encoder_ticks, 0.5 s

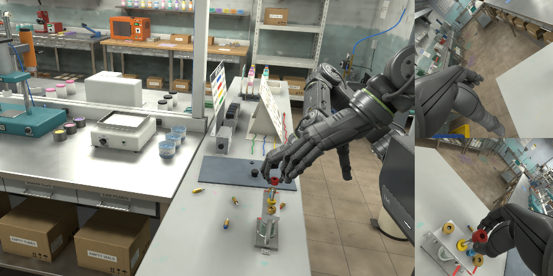R joints 132 36 -114 125 81 -70 89, 460 -84 210, 0 0 -100, 100 0 0, 21, tips 12 22 104, 20 55 106, 5 56 106, -9 34 52, -18 34 47. L joints 165 46 -133 84 117 -80 26, 486 300 455, 0 0 -100, -100 0 0, 81, tips 13 10 103, 18 -89 104, 3 -90 105, -11 -90 102, -24 -88 86. Torso joints 683. Base. Camera 665 771 719, 0 -91 -41, -100 -3 5
3552,2457,747,3468,2967,1250,3065,21,12,22,104,20,55,106,5,56,106,-9,34,52,-18,34,47,3929,2571,530,3009,3381,1137,2345,81,13,10,103,18,-89,104,3,-90,105,-11,-90,102,-24,-88,86,683,0,0,2048

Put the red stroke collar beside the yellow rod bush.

3527,2452,733,3483,2927,1258,3097,7,14,25,103,20,53,105,5,55,105,-9,34,52,-18,34,47,3929,2571,530,3009,3381,1137,2345,81,13,10,103,18,-89,104,3,-90,105,-11,-90,102,-24,-88,86,683,0,0,2048
